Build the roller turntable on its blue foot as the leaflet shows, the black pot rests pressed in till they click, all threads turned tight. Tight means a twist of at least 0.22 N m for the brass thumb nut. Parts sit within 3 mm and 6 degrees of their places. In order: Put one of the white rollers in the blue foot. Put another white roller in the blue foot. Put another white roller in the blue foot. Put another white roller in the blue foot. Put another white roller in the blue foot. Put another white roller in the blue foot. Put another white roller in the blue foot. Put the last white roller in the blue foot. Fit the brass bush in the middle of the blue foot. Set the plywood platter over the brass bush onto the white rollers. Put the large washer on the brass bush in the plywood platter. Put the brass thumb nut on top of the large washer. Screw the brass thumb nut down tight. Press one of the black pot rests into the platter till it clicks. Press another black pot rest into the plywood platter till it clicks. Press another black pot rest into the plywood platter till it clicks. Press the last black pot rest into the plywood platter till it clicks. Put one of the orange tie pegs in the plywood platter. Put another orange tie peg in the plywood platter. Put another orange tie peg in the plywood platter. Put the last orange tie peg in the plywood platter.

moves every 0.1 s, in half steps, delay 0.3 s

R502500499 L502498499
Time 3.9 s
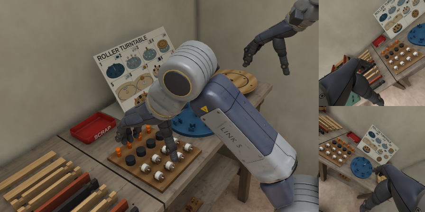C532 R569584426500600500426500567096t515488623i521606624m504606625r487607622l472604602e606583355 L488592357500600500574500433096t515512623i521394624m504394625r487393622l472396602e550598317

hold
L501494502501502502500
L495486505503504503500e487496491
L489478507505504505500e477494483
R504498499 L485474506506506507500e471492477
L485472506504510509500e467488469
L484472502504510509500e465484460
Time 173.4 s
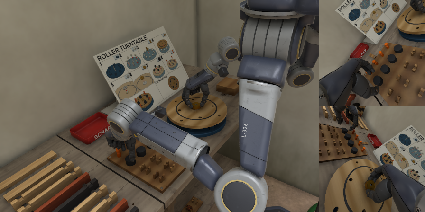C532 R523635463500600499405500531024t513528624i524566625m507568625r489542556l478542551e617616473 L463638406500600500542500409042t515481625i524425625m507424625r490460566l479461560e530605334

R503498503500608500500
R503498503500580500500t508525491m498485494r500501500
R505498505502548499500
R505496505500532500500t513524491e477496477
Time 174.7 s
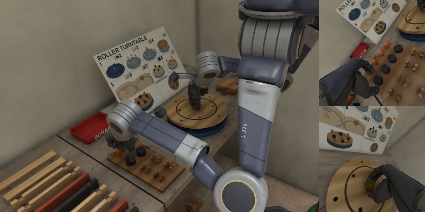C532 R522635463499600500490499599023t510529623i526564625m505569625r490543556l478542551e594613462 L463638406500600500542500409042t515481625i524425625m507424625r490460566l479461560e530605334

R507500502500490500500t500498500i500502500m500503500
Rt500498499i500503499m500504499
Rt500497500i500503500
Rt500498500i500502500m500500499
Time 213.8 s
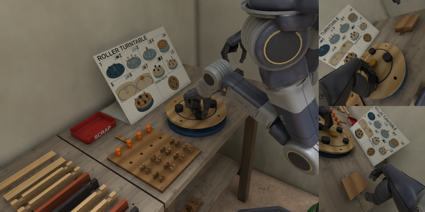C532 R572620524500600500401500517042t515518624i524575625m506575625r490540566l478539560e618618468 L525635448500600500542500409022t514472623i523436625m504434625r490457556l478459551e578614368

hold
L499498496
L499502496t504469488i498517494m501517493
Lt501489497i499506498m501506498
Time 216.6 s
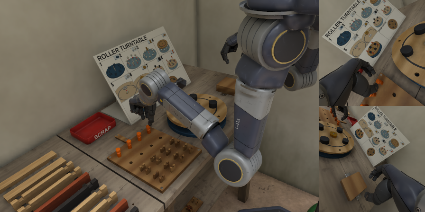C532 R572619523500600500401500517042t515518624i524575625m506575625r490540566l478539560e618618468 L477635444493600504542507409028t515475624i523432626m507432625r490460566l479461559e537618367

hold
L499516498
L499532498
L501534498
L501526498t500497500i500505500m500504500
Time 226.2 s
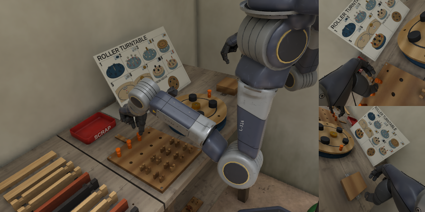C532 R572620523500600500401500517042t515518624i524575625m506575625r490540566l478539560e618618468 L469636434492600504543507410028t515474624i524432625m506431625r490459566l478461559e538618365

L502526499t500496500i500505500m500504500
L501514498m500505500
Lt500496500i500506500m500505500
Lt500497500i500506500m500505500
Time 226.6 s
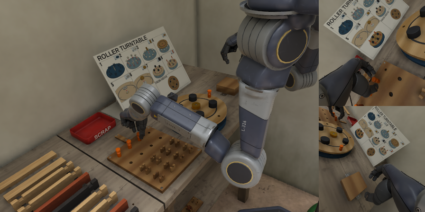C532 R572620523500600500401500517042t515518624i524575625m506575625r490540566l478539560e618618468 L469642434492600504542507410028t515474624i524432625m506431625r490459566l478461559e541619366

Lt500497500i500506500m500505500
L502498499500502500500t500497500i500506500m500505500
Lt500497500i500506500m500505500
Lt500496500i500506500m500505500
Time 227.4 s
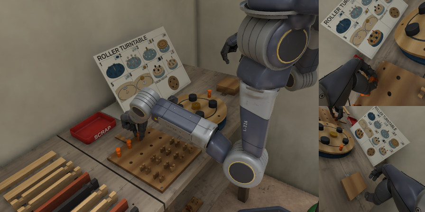C532 R572620523500600500401500517042t515518624i524575625m506575625r490540566l478539560e618618468 L469643434492600504542507409007t515467624i524446626m506444626r490459566l478461559e542619367

hold
Lt501492498i499505499m500505498r500500497
Lr500500497l500500498
Li498505498r500500497l500500498
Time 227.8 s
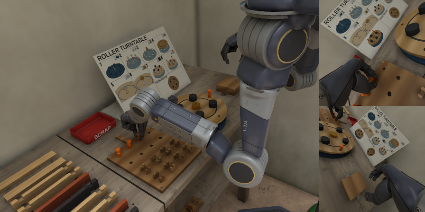C532 R572620523500600500401500517042t515518624i524575625m506575625r490540566l478539560e618618468 L469643434492600504542507409005t515466625i524448626m506445626r490459565l479461558e542619367

Lr500500497l500499498
L499498498
L501482498r500499498l500499498
L502462499
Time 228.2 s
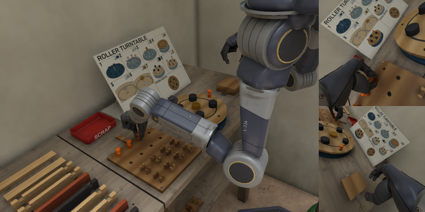C532 R572620523500600500401500517042t515518624i524575625m506575625r490540566l478539560e618618468 L469643434492600504542507409004t515466625i524448626m507445626r490460561l479461555e542619367

L502436501
L508416508r499499499l500499499
L527424530e444486492
L546444556
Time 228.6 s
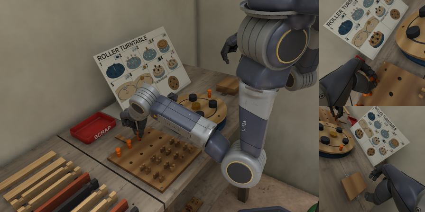C532 R572620523500600500401500517042t515518624i524575625m506575625r490540566l478539560e618618468 L469639434492600504542507409004t515466625i524448626m507445626r490459559l478459553e540619366

L562470577
L571490589
L574498594
L574500594
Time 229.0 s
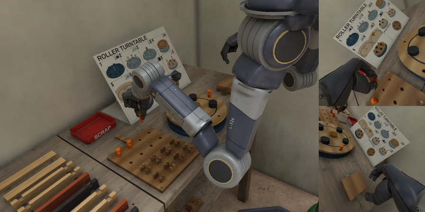C532 R572620523500600500401500517042t515518624i524575625m506575625r490540566l478539560e618618468 L474624441492600504542507409004t515466625i524448626m507445626r490458558l478459552e529616365

L573500590e458482544
L570500585
L559508574
L545516554
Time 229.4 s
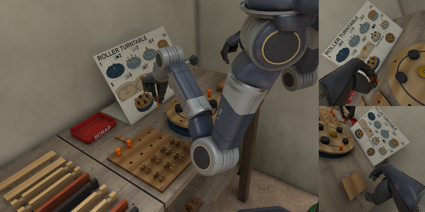C532 R572620523500600500401500517042t515518624i524575625m506575625r490540566l478539560e618618468 L492623464492600503542507409004t515466625i524448626m507445626r490458558l478458552e520613375

L526522528
L509524510
L502516499
L501506496
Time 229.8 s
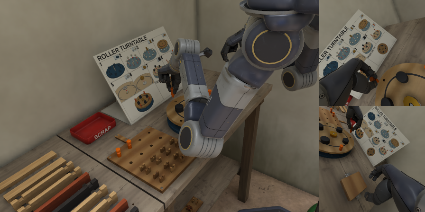C532 R572620523500600500401500517042t515518624i524575625m506575625r490540566l478539560e618618468 L503625478492600503542507409004t515466625i524448626m507445626r490458558l478458552e516611383

hold
Lt502492498i499503499
hold
L500500500
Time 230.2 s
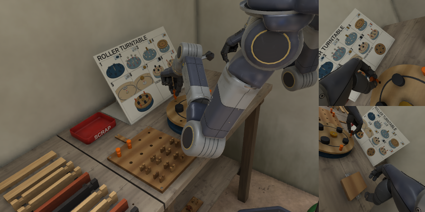C532 R572620523500600500401500517042t515518624i524575625m506575625r490540566l478539560e618618468 L504629480492600504542507409004t515466625i524448626m507445626r490458558l478458552e518612382

L500504500
L499510498
L499518498
L501520498
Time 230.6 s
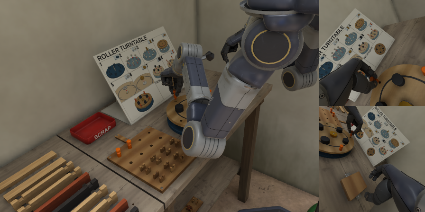C532 R572620523500600500401500517042t515518624i524575625m506575625r490540566l478539560e618618468 L504629480492600504542507409004t516465625i524448626m507445626r490458558l478458552e518612382

L501516498
L501516498
hold
hold
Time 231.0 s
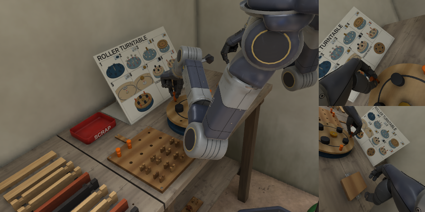C532 R572619523500600500401499517042t515518624i524575625m506575625r490540566l478539560e618618468 L504631480491600505542508409004t516466625i524448626m506445625r490458558l478458552e520613381

hold
L499504498
L501494496
L501486498
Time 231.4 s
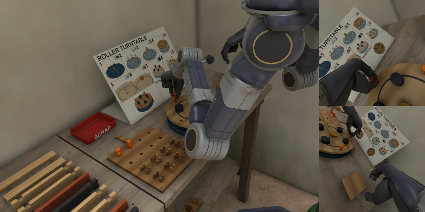C532 R572620523500600500401500517042t515518624i524575625m506575625r490540566l478539560e618618468 L504632480491599505542508409004t516466625i524448626m506446625r490458558l478458552e520613381

L501480498t500493498
L501484498l501500501
Lm499504498
hold
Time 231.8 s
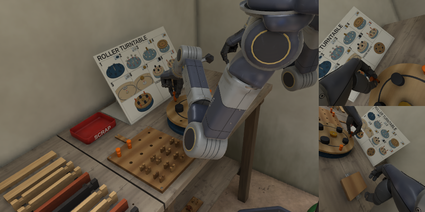C532 R572620524500600500401500517042t515518624i524575625m506575625r490540566l478539560e618618468 L504630480492600504542507409004t516466625i524448626m506445626r490458558l478458552e518612382

hold
hold
hold
L503500497
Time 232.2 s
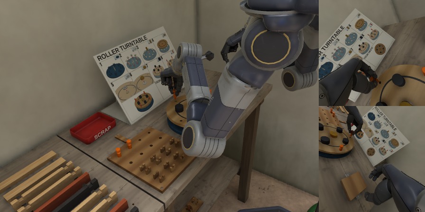C532 R572619523500600500401500517042t515518624i524575625m506575625r490540566l478539560e618618468 L504628480492600504542507409004t516466625i524448626m506446625r490458558l478458553e518612383

L505504497
L503512497
L501520498e502502493
L501520498
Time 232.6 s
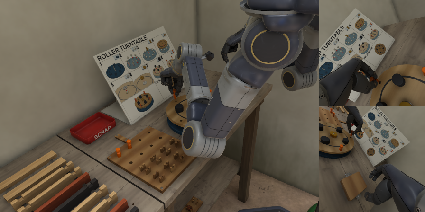C532 R572620523500600500401500517042t515518624i524575625m506575625r490540566l478539560e618618468 L504629480492600504542507409004t516466625i524448626m506446625r490458558l478458553e518612382

L501516498
L501510498
hold
hold
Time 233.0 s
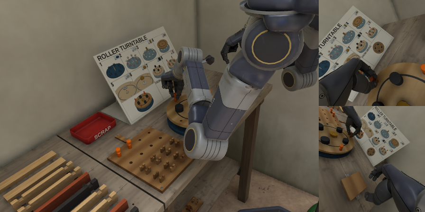C532 R572620523500600500401500517042t515518624i524575625m506575625r490540566l478539560e618618468 L504633480492600504542507409004t516466625i524448626m506446625r490458558l478458553e520613381

Lt500495498i500502499m500502499
Lt500498500i500501500m500501500
Lt500501500i500499500m500499500
Lt500502500i499498500m500498500
Lt500503500i500497500m500496500
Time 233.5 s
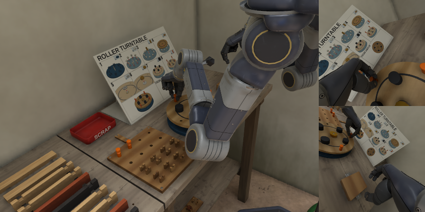C532 R572620523500600500401500517042t515518624i524575625m506575625r490540566l478539560e618618468 L504634480492600504542507409004t516466624i524448626m506446625r490458558l478458553e520613381

Lt500504500i500495500m500495500
Lt500507500i500487500m500491500r500502503l500502502
Lt500503500i500489500r500501505l500502503
Ll500501502
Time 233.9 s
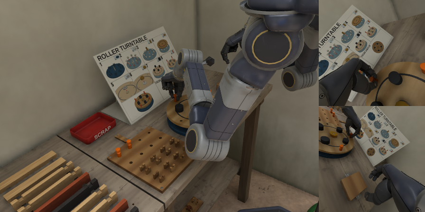C532 R572620523500600500401500517042t515518624i524575625m506575625r490540566l478539560e618618468 L504634480492600504542507409009t515468625i524446626m506443626r490458558l478458553e520613381

Li500499500m501499500r500499503l500500502
Lr500500502
Lr500500502l501500502
L501496498
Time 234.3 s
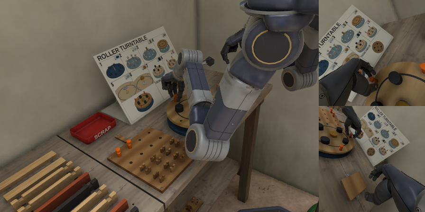C532 R572620523500600500401500517042t515518624i524575625m506575625r490540566l478539560e618618468 L504634480492600504542507409024t515473625i524434626m506434626r490459562l478460555e520613381

L501482498r500500502l501500502
L499468498t500502500i500497500m500497500r500501501
L493460489r500501501
L483460475l500501501
L463474452
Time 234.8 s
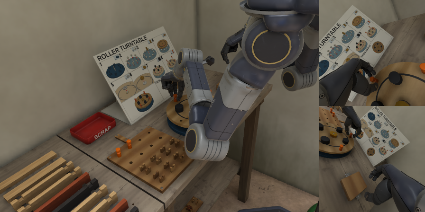C532 R572620523500600500401500517042t515518624i524575625m506575625r490540566l478539560e618618468 L504631480492600504542507409023t515472625i524434626m507434626r490459565l479460558e519612382

L446492429499500498500
L436500415
L431500409e534514450
L430500407e532510456
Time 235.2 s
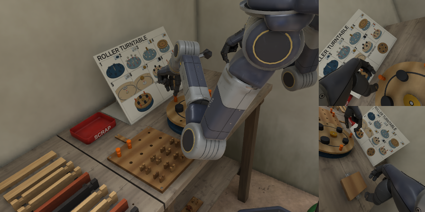C532 R572620524500600500401500517042t515518624i524575625m506575625r490540566l478539560e618618468 L500625474492600504542507409028t515474625i524431626m507431626r490460566l478461559e519612379

L430502407e528508466
L428502407e520504474
L428502407e508500477
L431504409e502498477
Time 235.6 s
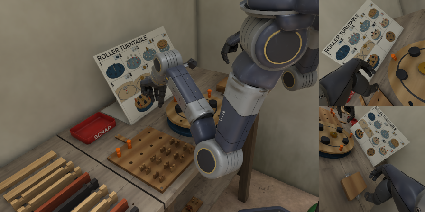C532 R572619523500600500401500517042t515518624i524575625m506575625r490540566l478539560e618618468 L485625455493600504542507410028t515474625i524431626m507431626r490460566l478461560e527615369

L436512413e499498480
L452530436
L471548460
L487544481
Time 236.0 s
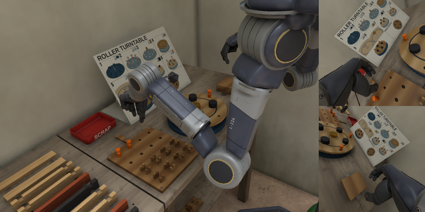C532 R572620523500600500401500517042t515518624i524575625m506575625r490540566l478539560e618618468 L467626432493600504542507409028t515474625i524431626m507431626r490460566l478461560e530616362

L498532492
L501516498
L502504499
hold
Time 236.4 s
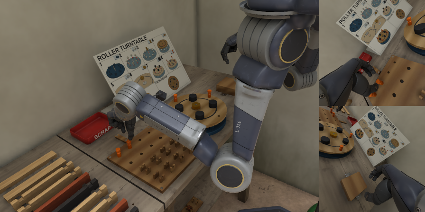C532 R572620523500600500401500517042t515518624i524575625m506575625r490540566l478539560e618618468 L461635424493600504542507409028t515474625i524431626m507431626r490460566l478461560e534617362

hold
L500514500
L500530500
L502534499
L502526499501498502500t500494500i500507500m500505500
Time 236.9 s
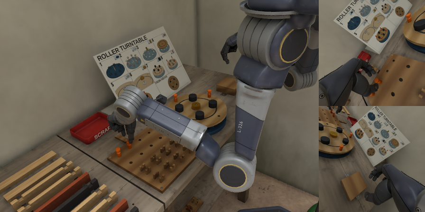C532 R572620523500600500401500517042t515518624i524575625m506575625r490540566l478539560e618618468 L461637424493600504542507409028t515474625i524431626m507431626r490460566l478461560e534617362

L502514499i500508500m500506500
Lt500494500i500508499m500506500
Lt500495500i500508499m500506500
Lt500495500i500507500m500506500
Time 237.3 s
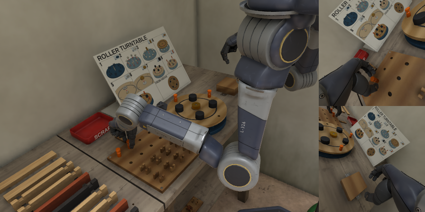C532 R572620523500600500401500517042t515518624i524575625m506575625r490540566l478539560e618618468 L461643424492600504542507410025t515473625i524433626m507433626r490460566l478461560e538618364

Lt499495500i500506500m500506500
Lt499494500i499506500m500506500
Lt500497499i499503499m500502499
Lt501492497i499504498m499503497r500500498l501499499
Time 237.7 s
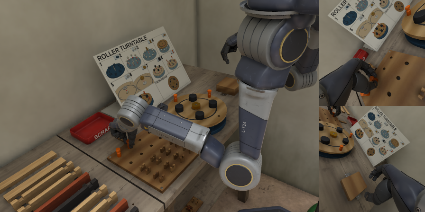C532 R572620523500600500401500517042t515518624i524575625m506575625r490540566l478539560e618618468 L461644424492600504543507410009t516466625i524444626m507441626r490460566l478461560e538618364

Lt501490496i499504497m499504497r500500497l501500497
Lt502490497i500500499m500502499r500500497l501500497
Lt502493498r500500497
Lr500500497l500499498
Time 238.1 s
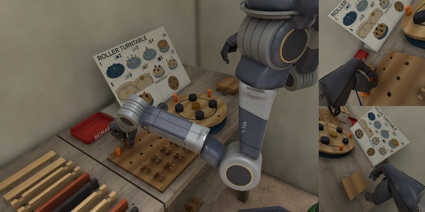C532 R572620523500600500401500517042t515518624i524575625m506575625r490540566l478539560e618618468 L461644424492600504543507410005t514465625i524448626m506444625r490460565l479461559e538618364

Li499502499
Lr500499498l500499498
Lt500494498
Lm500504498r500499499
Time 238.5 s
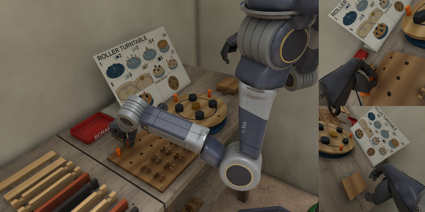C532 R572620523500600500401500517042t515518624i524575625m506575625r490540566l478539560e618618468 L461644424492600504543507410004t516464625i524446626m506443626r490460562l479461556e538618364

Li499503499r500499499e500502508
hold
L502490499t500493498r500499499e498500509
L501474498l500500499e491498504
L504450499e479496497
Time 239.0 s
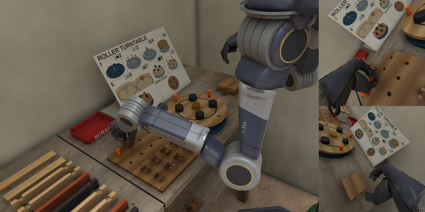C532 R572620523500600500401500517042t515518624i524575625m506575625r490540566l478539560e618618468 L461644424492600504543507410004t515464624i524447625m507443625r490459560l479460554e539618365

L506422498r500500499
L524416506
L555432514l500499500
L585458523t501492498l500499499
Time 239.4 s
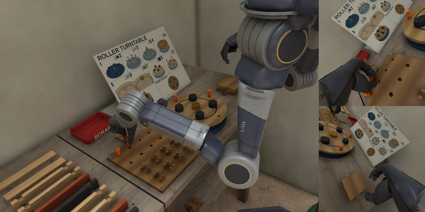C532 R572620523500600500401500517042t515518624i524575625m506575625r490540566l478539560e618618468 L461638424492600504543507410004t515464624i524447625m507443625r490458559l478460553e537618365

L605482530r500499499
L614496532
L616500534
L616500534
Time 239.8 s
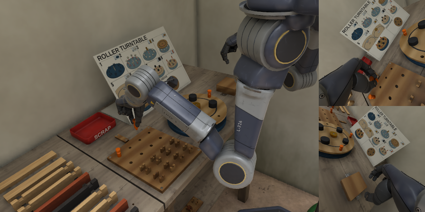C532 R572620523500600500401500517042t515518624i524575625m506575625r490540566l478539560e618618468 L472623428492600504543507410004t515464624i524447625m507443625r490458558l478459553e537618366

L614500532
L614500532e608474503
L614498532e605466489
L613498530e583466470
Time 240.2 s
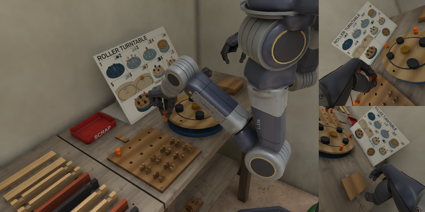C532 R572620523500600500401500517042t515518624i524575625m506575625r490540566l478539560e618618468 L501623436492600504543507410004t515464625i524447625m507443625r490457557l478459552e566618372

L611500529e549474452
L598506526499502498500e531480455
L578514521e519484462
L553522513500500500500e513488470
